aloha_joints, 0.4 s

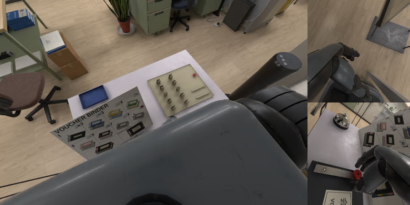R joints -27 33 -40 114 -147 40 135, 187 -2 784, 2 2 -100, 34 94 2, 38, tips 17 19 124, 26 74 125, 6 74 124, -13 40 66. L joints -50 21 -20 49 -135 -18 -58, -86 326 582, 69 -11 -72, 56 -54 62, 96, tips 17 13 122, 29 -106 123, 6 -107 125, -18 -107 121. Torso joints 770. Base. Head -25 66. Camera 104 -25 1501, 37 -17 -91, -42 -91 0
[-0.873, 0.366, -0.341, 0.852, -2.358, -0.314, -1.017, 1.00, 0.017, 0.013, 0.122, 0.029, -0.106, 0.123, 0.006, -0.107, 0.125, -0.018, -0.107, 0.121, -0.476, 0.583, -0.707, 1.998, -2.557, 0.706, 2.354, 0.40, 0.017, 0.019, 0.124, 0.026, 0.074, 0.125, 0.006, 0.074, 0.124, -0.013, 0.040, 0.066, 0.770, 0.000, 0.000, 0.000, -0.437, 1.151]

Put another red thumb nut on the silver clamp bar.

[-0.873, 0.366, -0.341, 0.851, -2.358, -0.315, -1.016, 1.00, 0.017, 0.013, 0.122, 0.029, -0.106, 0.124, 0.006, -0.107, 0.125, -0.018, -0.107, 0.121, -0.482, 0.584, -0.702, 2.014, -2.562, 0.718, 2.358, 0.39, 0.017, 0.020, 0.124, 0.026, 0.073, 0.125, 0.006, 0.073, 0.124, -0.013, 0.041, 0.067, 0.770, 0.000, 0.000, 0.000, -0.436, 1.151]
